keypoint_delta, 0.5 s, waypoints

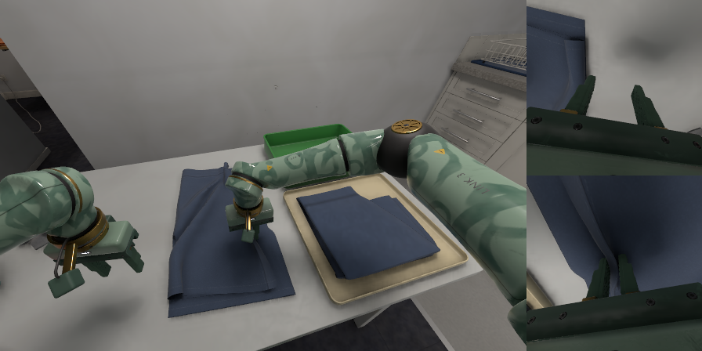R -33 508 316, 1 100 0, -97 0 -26, 14. L -284 414 185, 0 100 1, -99 0 -13, 54. Base. Head -15 42. Camera 526, 0 67 74, 100 0 0

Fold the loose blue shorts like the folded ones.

R504500501491500497507500502 L500500500 B500500500
